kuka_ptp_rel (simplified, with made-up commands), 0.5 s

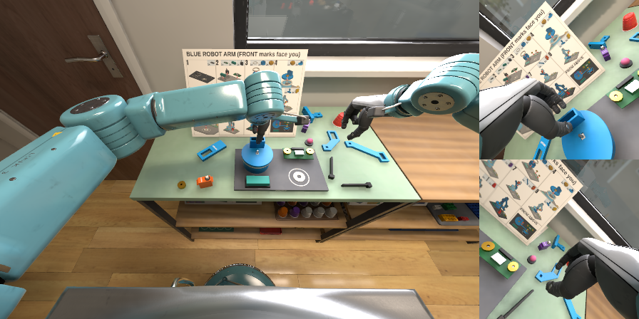R joints 84 71 -68 118 61 -72 49, 529 -321 943, 0 0 -100, 100 0 0, 17, tips 15 24 124, 16 70 125, 6 44 74. L joints 91 4 -82 93 43 -95 84, 535 -56 917, 0 -1 -100, -100 -1 0, 29, tips 15 -24 125, 24 -67 125, 6 -68 125. Torso joints 230. Base. Camera 174 0 1274, 59 0 -80, 1 -100 0

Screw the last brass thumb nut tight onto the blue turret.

R: PTP_REL {A1 -0.05, A2 -0.05, A3 -0.04, A4 -0.05, A5 -0.06, A6 0.04, A7 0.01}
R: GRIP(17.1)
L: PTP_REL {A1 1.70, A2 2.73, A3 1.57, A4 3.87, A5 1.76, A6 0.35, A7 -4.03}
L: GRIP(33.7)
L: SET_thumb({thumb_x -0.1, thumb_y -1.4, thumb_z 0.0})
